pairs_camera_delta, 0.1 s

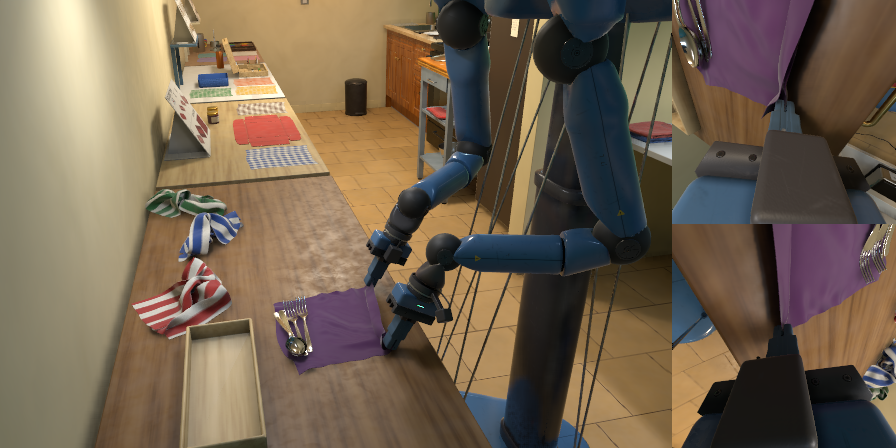R 86 140 1390, -44 85 28, -87 -34 -35, 2. L 116 245 1170, -44 85 29, 87 33 36, 2. Base. Camera 1540, -2 -91 -42

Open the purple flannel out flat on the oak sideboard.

R: position x=+0 y=+0 z=+0 grip=+2 | L: position x=+0 y=+0 z=+0 grip=+2 | base forward=+0 left=+0 turn_left=+0.0
